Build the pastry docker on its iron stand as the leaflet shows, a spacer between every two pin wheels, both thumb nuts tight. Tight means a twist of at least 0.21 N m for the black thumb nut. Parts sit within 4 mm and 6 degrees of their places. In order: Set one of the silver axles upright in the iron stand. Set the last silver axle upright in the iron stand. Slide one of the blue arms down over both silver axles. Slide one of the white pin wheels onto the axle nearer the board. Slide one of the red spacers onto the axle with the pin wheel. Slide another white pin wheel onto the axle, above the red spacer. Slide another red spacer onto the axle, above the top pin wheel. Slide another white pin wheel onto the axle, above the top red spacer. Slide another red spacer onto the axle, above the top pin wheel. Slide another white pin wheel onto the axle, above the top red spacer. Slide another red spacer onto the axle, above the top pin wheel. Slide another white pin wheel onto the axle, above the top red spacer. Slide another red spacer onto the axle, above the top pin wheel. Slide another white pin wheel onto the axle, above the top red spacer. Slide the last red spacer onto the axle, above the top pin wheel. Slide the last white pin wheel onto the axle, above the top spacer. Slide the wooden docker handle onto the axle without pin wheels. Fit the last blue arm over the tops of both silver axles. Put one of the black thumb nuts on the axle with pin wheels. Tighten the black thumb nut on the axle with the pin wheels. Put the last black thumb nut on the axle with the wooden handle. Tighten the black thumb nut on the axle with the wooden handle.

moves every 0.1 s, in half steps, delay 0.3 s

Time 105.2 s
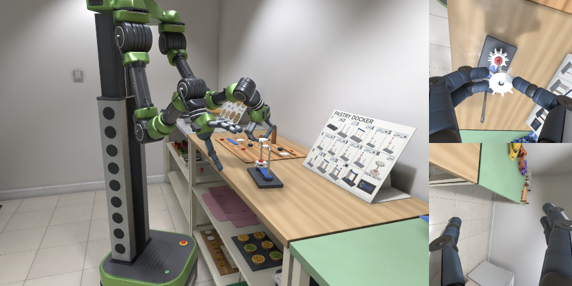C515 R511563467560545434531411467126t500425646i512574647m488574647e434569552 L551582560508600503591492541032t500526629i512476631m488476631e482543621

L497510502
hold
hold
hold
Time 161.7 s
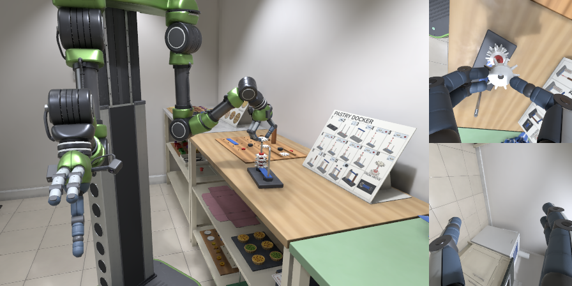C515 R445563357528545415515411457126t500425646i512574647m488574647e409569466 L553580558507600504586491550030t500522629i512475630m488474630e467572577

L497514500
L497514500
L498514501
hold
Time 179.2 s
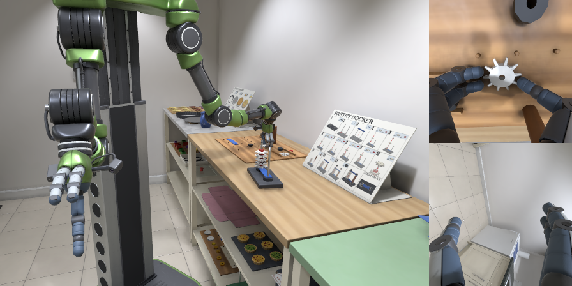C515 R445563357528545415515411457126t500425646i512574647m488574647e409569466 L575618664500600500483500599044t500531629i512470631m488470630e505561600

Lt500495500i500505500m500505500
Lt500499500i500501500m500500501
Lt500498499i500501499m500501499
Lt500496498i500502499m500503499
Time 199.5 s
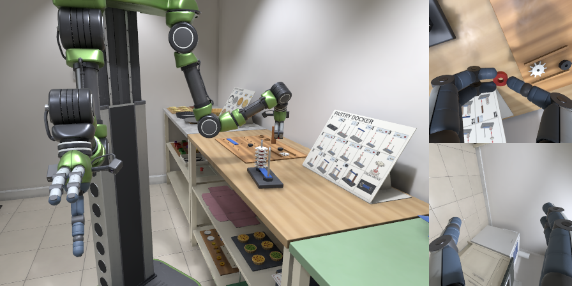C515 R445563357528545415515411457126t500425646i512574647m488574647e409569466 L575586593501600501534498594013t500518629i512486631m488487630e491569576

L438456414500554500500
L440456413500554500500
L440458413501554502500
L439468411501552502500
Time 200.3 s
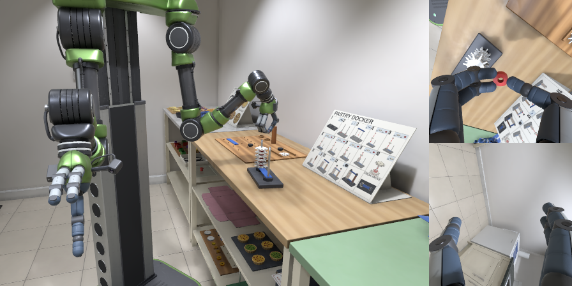C515 R445563357528545415515411457126t500425646i512574647m488574647e409569466 L557574567503600502577497563013t500518629i512486631m488487630e476572574

L493522493
hold
hold
hold
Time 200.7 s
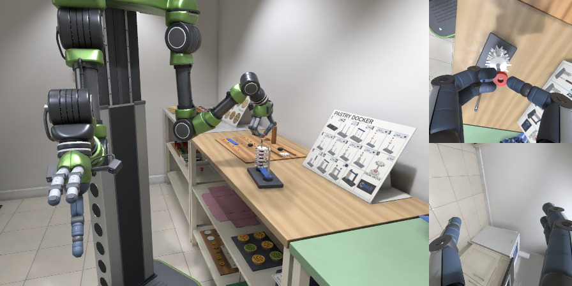C515 R444563357528545415515411457126t500425646i512574647m488574647e409569466 L552577559503600502586497551013t500518629i512486631m488487630e470572576

hold
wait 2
L501500504
hold
hold
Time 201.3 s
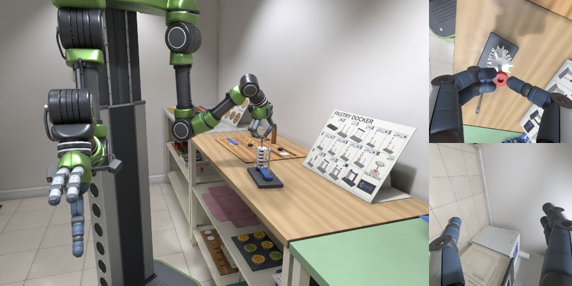C515 R445563357528545415515411457126t500425646i512574647m488574647e409569466 L552578559503600501586497551013t500518629i512486631m488487630e470572576

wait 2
L498502501
L497506500
L497508500
L497510500
L498510501
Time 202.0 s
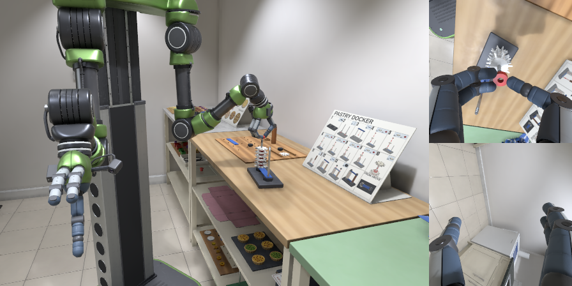C515 R445563357528545415515411457126t500425646i512574647m488574647e409569466 L552579559503600501586497551013t500518629i512486631m488487630e469572576

L498510501
L498510501
L496512501
L496512501
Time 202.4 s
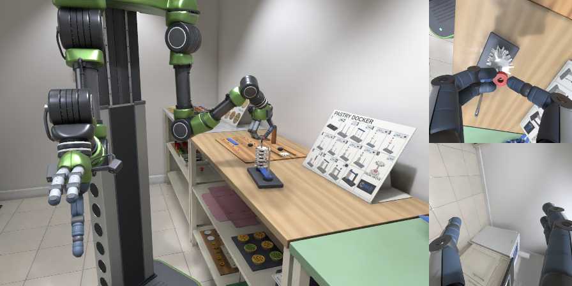C515 R445563357528545415515411457126t500425646i512574647m488574647e409569466 L552580559503600501586497551013t500518629i512486631m488487630e468572577

L496514501
L496514501
L497514500
L498512501
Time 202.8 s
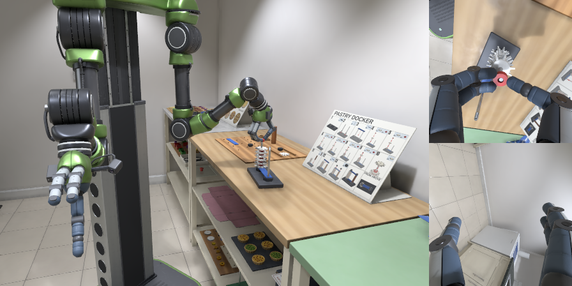C515 R445563357528545415515411457126t500425646i512574647m488574647e409569466 L552582559503600501586497551013t500518629i512486631m488487630e467572577

hold
hold
hold
Li500504497
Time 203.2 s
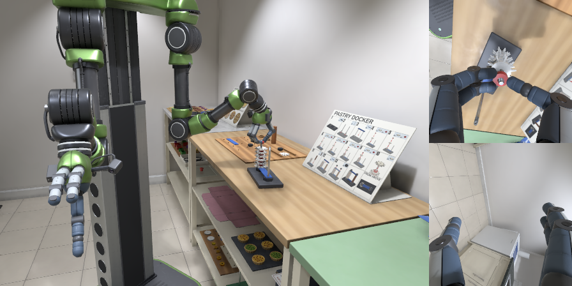C515 R445563357528545415515411457126t500425646i512574647m488574647e409569466 L552584559503600501586497551013t500518629i512486631m488487630e466572578

hold
L498502501
L502514503496500508500
L504528505491500514500
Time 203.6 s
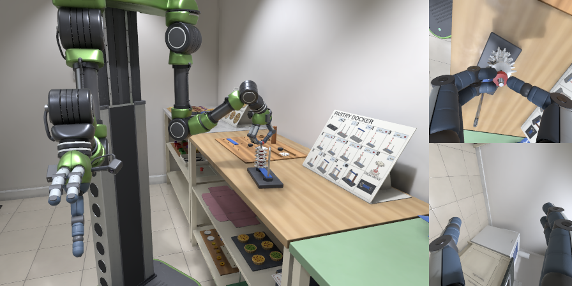C515 R445563357528545415515411457126t500425646i512574647m488574647e409569466 L552585559503600501586497551013t500518629i512487630m488487630e465572578

L504526505491500514500
L502518503494500509500
hold
hold
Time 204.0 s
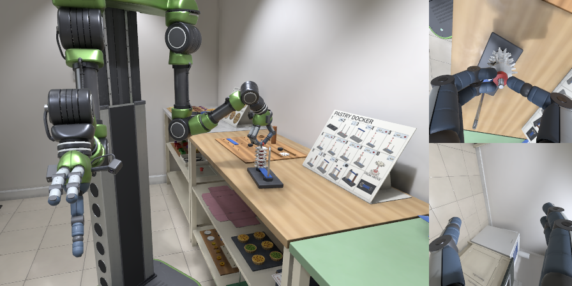C515 R444563357528545415515411457126t500425646i512574647m488574647e409569466 L552588559497600498586503551013t500518629i512487630m488487630e467572577

hold
L498498501t500498499i500503499
L498492501t500499500i500501500m500501500
L498474501t500501500i500499500m500499500
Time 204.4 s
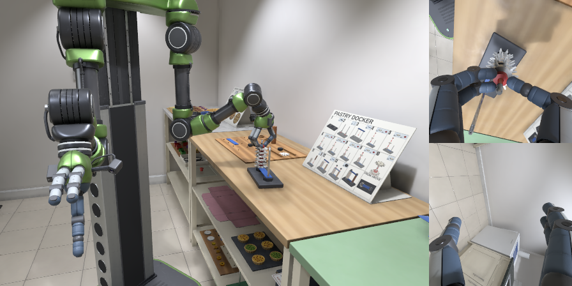C515 R444563357528545415515411457126t500425646i512574647m488574647e409569466 L552589559496600497586505551013t500518629i512487630m488487630e467572577

L501450504t500502500i500498500m500498500
L507428513500494500500t500503500i500496500m500496500
L513420525500484500500t500504500i500495500m500495500
L523446542501472502500t500512500i500487500m500486500
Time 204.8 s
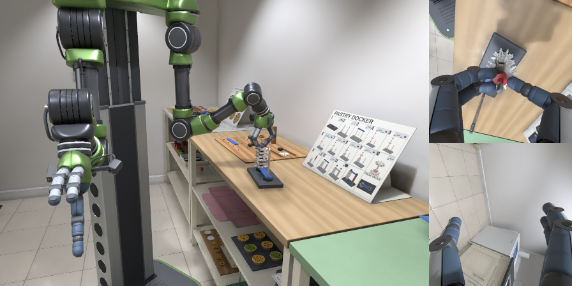C515 R445563357528545415515411457126t500425646i512574647m488574647e409569466 L552587559496600497586505551015t500519629i512486631m488487631e469572576

L534480557503462500500t500512501i500485500m500485500
L539512568503456500500t500509500m500488500
L544526572502452499500
L544532574502452499500
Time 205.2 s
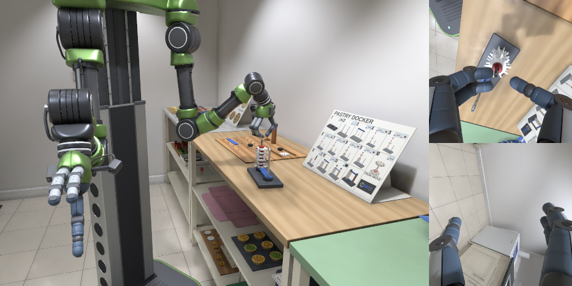C515 R445563357528545415515411457126t500425646i512574647m488574647e409569466 L555576563496600497581505558033t500527629i512477631m488477631e477572574

L545534573502450499500
L544534574503450500500
L543536573504450499500
L544534572504452499500
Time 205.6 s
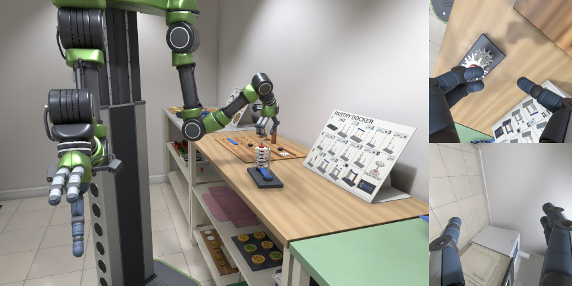C515 R445563357528545415515411457126t500425646i512574647m488574647e409569466 L562581575497600497561505579048t500533629i512468631m488468631e482571574

L544534572503452498500
L545532573503452498500
L544534574502450499500
L544534574502450499500
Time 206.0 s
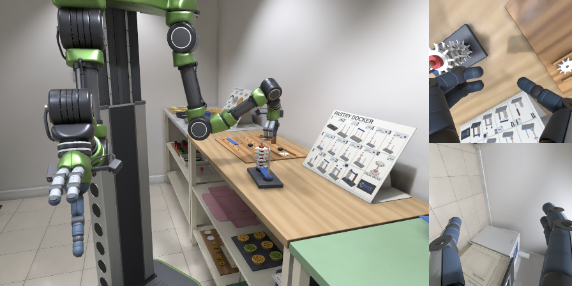C515 R445563357528545415515411457126t500425646i512574647m488574647e409569466 L570586586497600497538503592048t500533629i512468631m488468631e488570575

L543534573502450499500
L543534573503452498500
L543534573504452499500
L543534573504452499500
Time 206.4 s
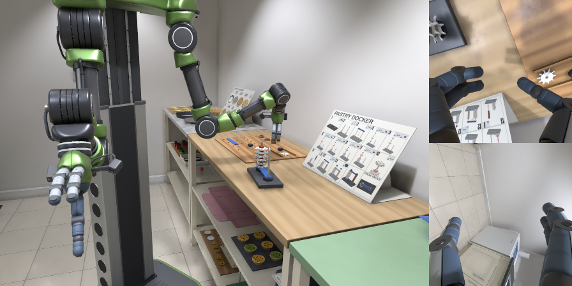C515 R445563357528545415515411457126t500425646i512574647m488574647e409569466 L577592598498600497512503599048t500533629i512468631m488468631e496568578

L544534572503450500500
L544534572502450499500
L544532572502450499500
L541532571502452499500
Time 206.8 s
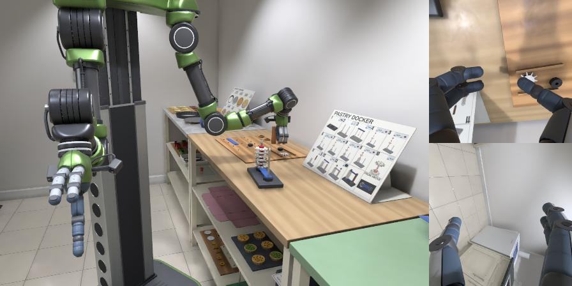C515 R445563357528545415515411457126t500425646i512574647m488574647e409569466 L583597608499600499489501599048t500533629i512468631m488468631e505565581

L539534568502454499500
L533536560502462499500
L526536546502470499500
L515526528502482499500
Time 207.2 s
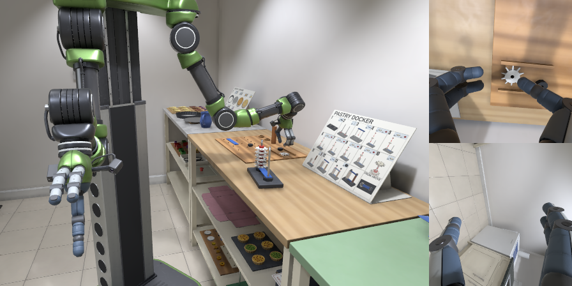C515 R445563357528545415515411457126t500425646i512574647m488574647e409569466 L590603619499600499462501593048t500533629i512468631m488468631e515559587

L507514513502490499500
L501504504
hold
hold
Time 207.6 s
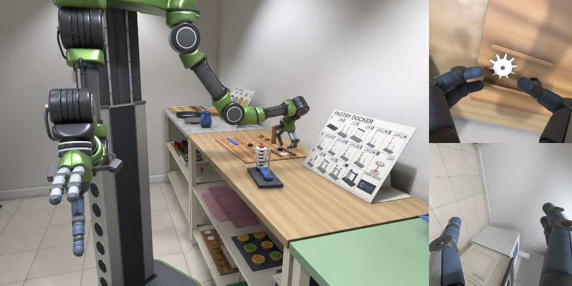C515 R445563357528545415515411457126t500425646i512574647m488574647e409569466 L595608626500600500448500585048t500533629i512468631m488468631e521555590

hold
hold
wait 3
L497514500
L497530500500502500500
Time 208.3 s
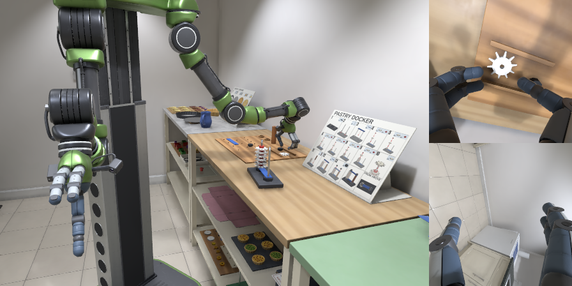C515 R445563357528545415515411457126t500425646i512574647m488574647e409569466 L595609626500600500447500585048t500533629i512468631m488468631e521555590

L497540500
L497540500
L497534500
L497530500
L497520500
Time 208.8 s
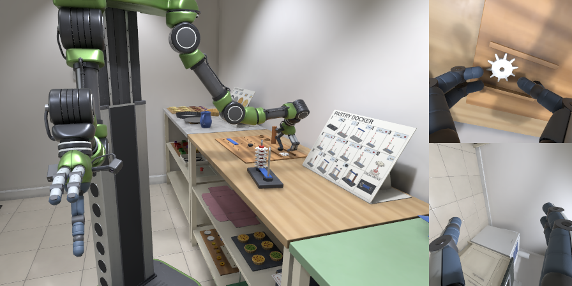C515 R445563357528545415515411457126t500425646i512574647m488574647e409569466 L595614626499600500448500585048t500533629i512468631m488468631e521555590

hold
hold
hold
Lt500496501i500504500m500504500
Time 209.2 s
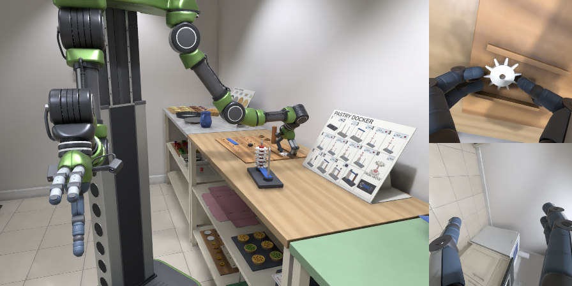C515 R445563357528545415515411457126t500425646i512574647m488574647e409569466 L595618626499600500448500585048t500533629i512468631m488468631e521555590

Lt500495501i500505500m500505500
Li500505500m500505500
Lt500495500i500505500m500505500
Lt500495500i500505500m500505500
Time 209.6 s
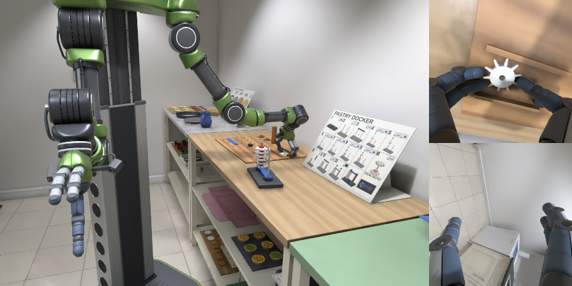C515 R445563357528545415515411457126t500425646i512574647m488574647e409569466 L595618626500600500448500585043t500531629i512471631m488471631e521555590

Lt500495500i500505500m500505500
Lt500495500i500500499m500500499
Lt500495500i500499500
Lt500495500
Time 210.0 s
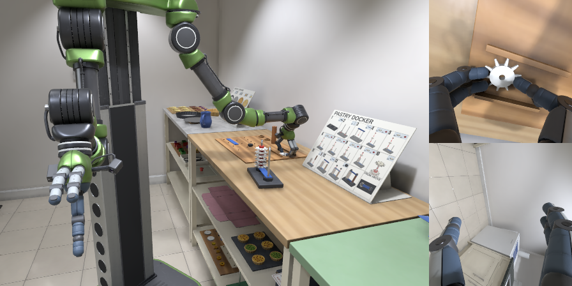C515 R445563357528545415515411457126t500425646i512574647m488574647e409569466 L595618626500600500448499585033t500526630i512476631m488476631e521555590

Lt500495500
Lt500494500m500501500
Lm500500501
Lt500496499
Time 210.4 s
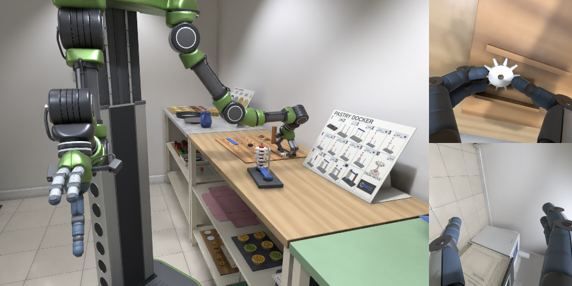C515 R445563357528545415515411457126t500425646i512574647m488574647e409569466 L595617626500600500448500585032t500522631i512474631m488473630e521555590

Lt500497498i500503499m500502499
L499502498t500496497i500504498m500504499
L500492500
L497478500500502500500
L493454493500506500500
L487436482502512499500
L475430461502524499500
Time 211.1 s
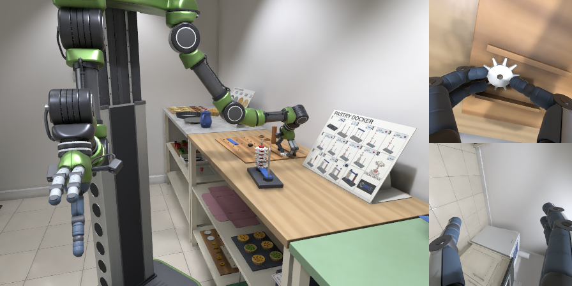C515 R445563357528545415515411457126t500425646i512574647m488574647e409569466 L595617626500600500448500585030t500521629i512474630m488473631e521555590

L463436445502536499500
L454446432503546500500
L452452426503548500500
L451454425503550500500
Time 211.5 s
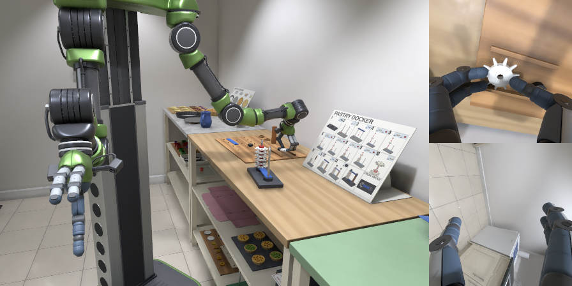C515 R445563357528545415515411457126t500425646i512574647m488574647e409569466 L592607621500600501457499590030t500521629i512474630m488473631e515559587

L451454425503550500500
L452454426502550499500
L452456426502550499500
L452456426502550499500t500496499i500504499m500504498
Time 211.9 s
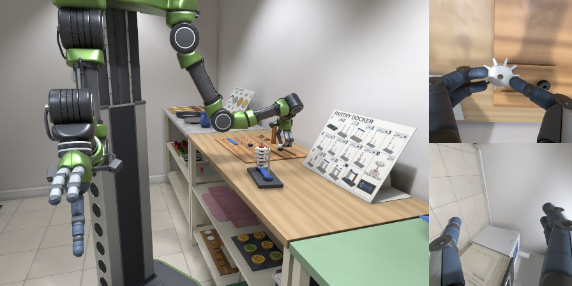C515 R445563357528545415515411457126t500425646i512574647m488574647e409569466 L586601611501600502479498598030t500521629i512474630m488473631e504565581

L451456425503550500500
L452456426503550500500
L452456426503550500500
L452456426502550499500
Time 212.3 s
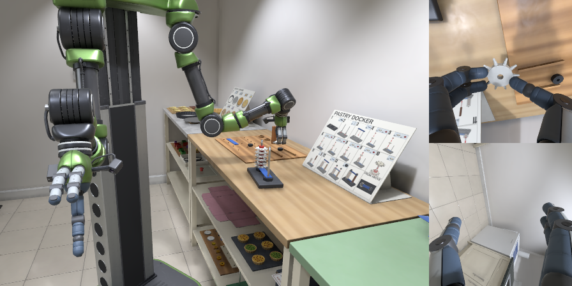C515 R445563357528545415515411457126t500425646i512574647m488574647e409569466 L578593598502600503510496599030t500521629i512475631m488474630e494569577

L450456427502550499500
L450456427502550499500
L450456427503550500500
L452456426503550500500
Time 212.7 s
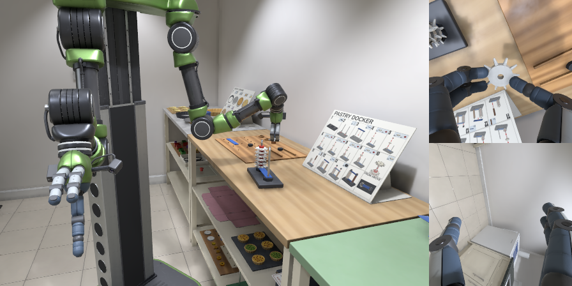C515 R445563357528545415515411457126t500425646i512574647m488574647e409569466 L570586586504600504537495593030t500521630i512475631m488474630e485571575

L452456426503550500500
L452456426500550500500
L452458426500550500500
L452470426500550500500
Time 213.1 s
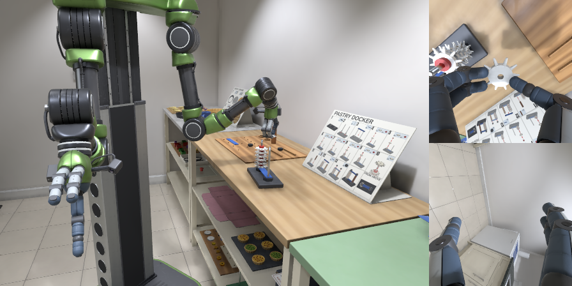C515 R445563357528545415515411457126t500425646i512574647m488574647e409569466 L564580576505600505558493581030t500521630i512475631m488474630e479571574

L454484429503548500500
L463510445503538500500
L474528464500526500500
L486530483
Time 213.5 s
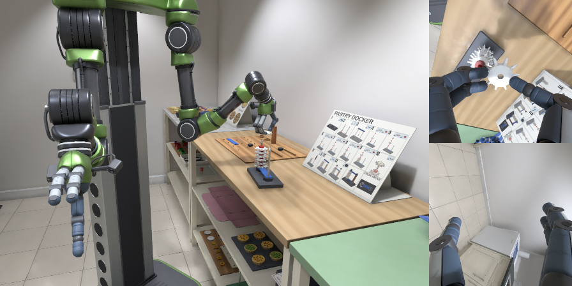C515 R445563357528545415515411457126t500425646i512574647m488574647e409569466 L556574562507600505580492560030t500521630i512475631m488474630e474572574

L493520493
hold
hold
hold
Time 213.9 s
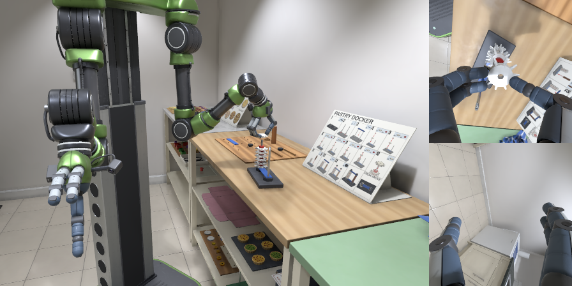C515 R444563357528545415515411457126t500425646i512574647m488574647e409569466 L552578558507600504586491551030t500521630i512475631m488474630e469572576

hold
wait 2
L501500504
hold
hold
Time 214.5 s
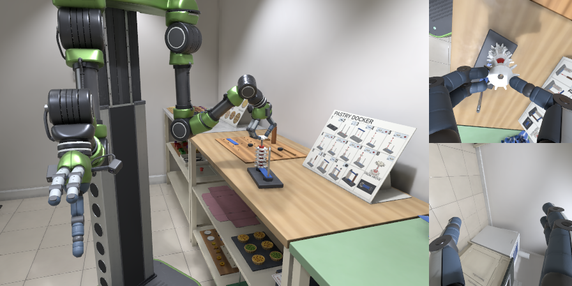C515 R445563357528545415515411457126t500425646i512574647m488574647e409569466 L552578557507600504586492551030t500521630i512475631m488474630e468572577

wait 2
L500500503
L502504503
L504508505
L501510504
L500510503
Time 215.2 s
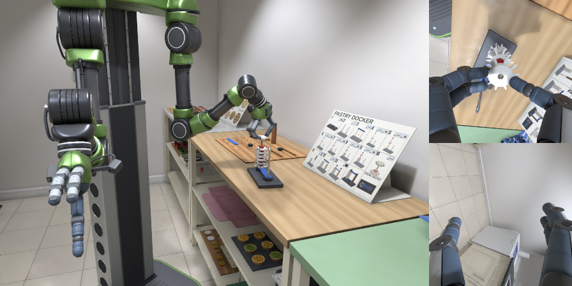C515 R445563357528545415515411457126t500425646i512574647m488574647e409569466 L553578558507600504586492551030t500521630i512475631m488474630e468572577

L498510501
L498510501
L497512500
L497512500
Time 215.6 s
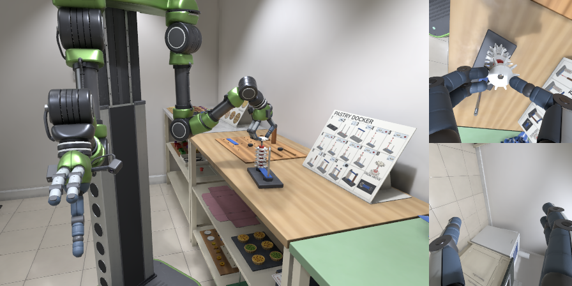C515 R445563357528545415515411457126t500425646i512574647m488574647e409569466 L553580558507600504586492551030t500521630i512475631m488474630e467572577

L497512500
L497512500
L498514501
L498514501500500503500
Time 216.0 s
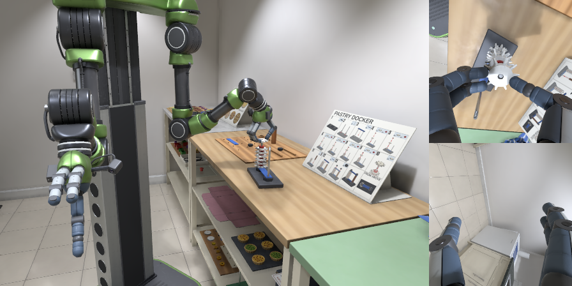C515 R445563357528545415515411457126t500425646i512574647m488574647e409569466 L553582558507600504586492551030t500521630i512475631m488474630e466572577

L500514503496500505500
L501514504494500509500
L502512506493500510500
L502510506493500510500
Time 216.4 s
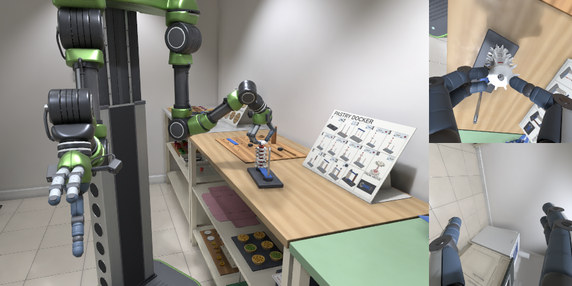C515 R444563357528545415515411457126t500425646i512574647m488574647e409569466 L553584558506600503586494551030t500521630i512475631m488474630e466572578

hold
L500502503498500504500
hold
hold
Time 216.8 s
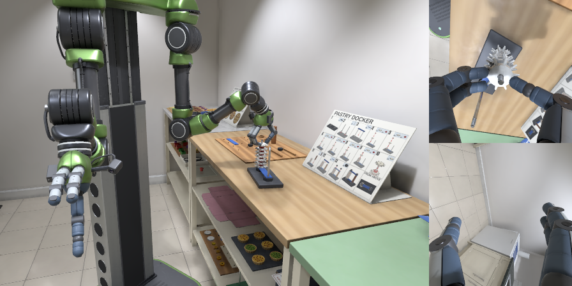C515 R445563357528545415515411457126t500425646i512574647m488574647e409569466 L553586558501600500586499551030t500521630i512475631m488474630e467572577

hold
Lt500498500i500502500m500502499
L498494501t500501500i500501500m500501500
L498472501t500502500i500498500m500498500
L500448507t500503500i500497500m500497500
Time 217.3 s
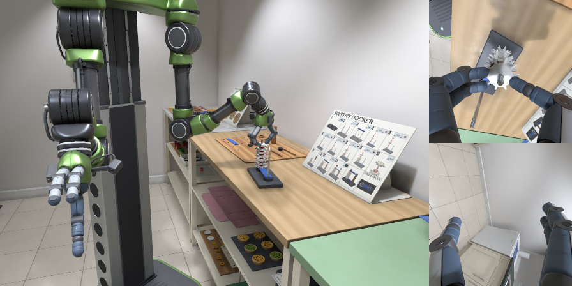C515 R445563357528545415515411457126t500425646i512574647m488574647e409569466 L553586558500600500586500551030t500522630i512475631m488474630e467572577

L509430530500496500500t500504500i500495500m500495500
L516430560500492500500t500507500i500497500m500497500
L527452596500488500500m500500501
L534478623500484500500m500501500
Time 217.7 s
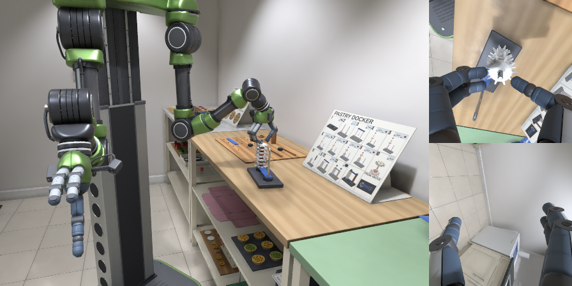C515 R444563357528545415515411457126t500425646i512574647m488574647e409569466 L553580559500600500586500551036t500525630i512472631m488471630e471572576

L539498640500482500500
L541508646501480502500m500501500
L542510647502480499500
L542512647502480499500
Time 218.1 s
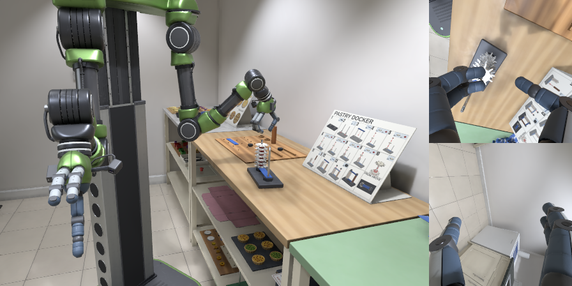C515 R445563357528545415515411457126t500425646i512574647m488574647e409569466 L558574575500600499582500557043t500530630i512471631m488470631e477572575

L542512647502480499500
L540512648502480499500
L542512647502480499500
L540512648502480499500
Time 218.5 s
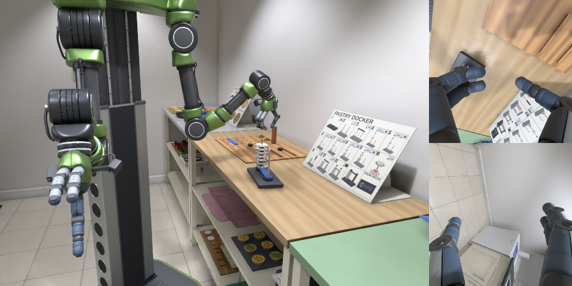C515 R445563357528545415515411457126t500425646i512574647m488574647e409569466 L566576601500600499574501567042t500530630i512471631m488471631e483571578

L542512647502480499500
L542512647502480499500
L542512647502480499500
L542512647502480499500
